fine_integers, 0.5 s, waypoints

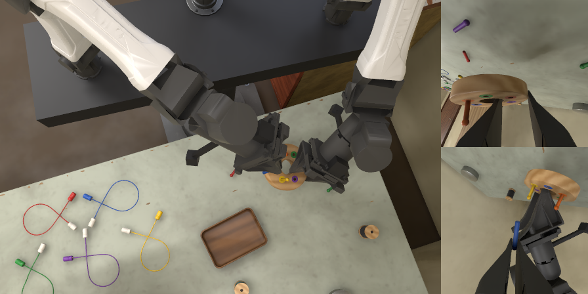R 407 34 998, 47 73 -50, -88 41 -24, 6. L 412 107 874, 42 -61 -67, 57 75 -32, 37. Camera 490 -92 1686, -21 5 -98, 23 97 1
40717,3403,99791,-12627,17058,4256,643,41205,10706,87358,6164,23411,-6965,3691

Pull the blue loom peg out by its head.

44294,-2671,91869,-15157,16609,-137,190,42374,10693,83989,6709,23065,-3351,2688
